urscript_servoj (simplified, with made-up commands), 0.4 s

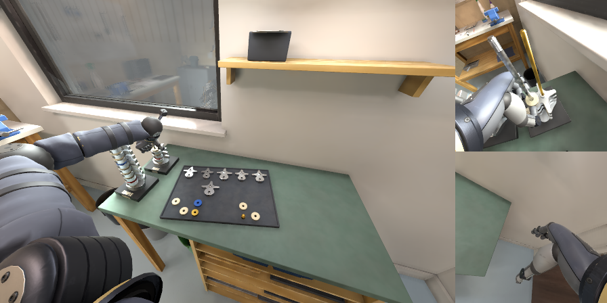R joints -13 121 20 110 99 -52 36, 515 -359 279, 0 0 -100, 100 0 0, 96, tips 15 -12 123, 21 106 124, 4 106 125, -13 107 122, -28 104 102. L joints 118 86 -125 93 -130 82 -55, 473 662 120, 35 9 -93, 27 -96 0, 26, tips 16 -19 107, 16 -75 108, 7 -44 73, -10 -39 64, -21 -39 57. Torso joints 648. Base. Head 30 36. Camera 126 44 554, 69 41 -59, 51 -86 0
right: servoj([-0.2301, 2.1178, 0.3533, 1.9230, 1.7364, -0.9104, 0.6270])
right: rq_move(0)
right: set_thumb([0.015, -0.012, 0.123])
right: set_index([0.021, 0.106, 0.124])
right: set_middle([0.004, 0.106, 0.125])
right: set_ring([-0.013, 0.107, 0.122])
right: set_little([-0.028, 0.104, 0.102])
left: servoj([2.0563, 1.4951, -2.1835, 1.6162, -2.2754, 1.4299, -0.9648])
left: rq_move(187)
left: set_thumb([0.016, -0.019, 0.107])
left: set_index([0.016, -0.075, 0.108])
left: set_middle([0.007, -0.044, 0.073])
left: set_ring([-0.010, -0.039, 0.064])
left: set_little([-0.021, -0.039, 0.057])
set_torso([0.648])
set_base([0.000, 0.000, 0.0000])
set_head([0.5308, 0.6336])

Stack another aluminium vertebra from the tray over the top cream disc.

right: servoj([-0.2299, 2.1170, 0.3529, 1.9226, 1.7365, -0.9103, 0.6261])
left: servoj([2.0618, 1.5330, -2.1432, 1.7899, -2.3094, 1.5661, -0.8385])
left: set_middle([0.007, -0.044, 0.074])
left: set_ring([-0.010, -0.041, 0.066])
left: set_little([-0.021, -0.040, 0.058])
set_base([0.000, 0.000, -0.0002])
set_head([0.5296, 0.6334])
